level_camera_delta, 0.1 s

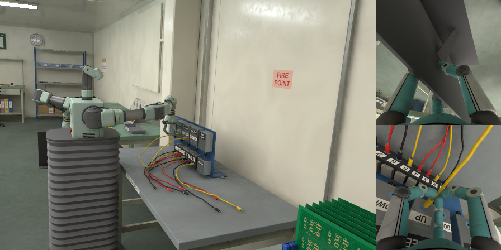R -84 467 2135, 10 99 6, -46 0 89, 5, tips 0 -12 133, 10 7 132, -7 5 133. L -939 599 2451, -12 97 23, 41 25 -87, 0, tips 0 7 146, 5 -6 146, -4 -6 145. Base. Camera 650, 1 18 98, 100 -6 0

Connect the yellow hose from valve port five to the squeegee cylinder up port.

R506499500500500500495t500506496i494495496m508495494 L501496500500500500558t500463468i460526451m538526454 B500500500
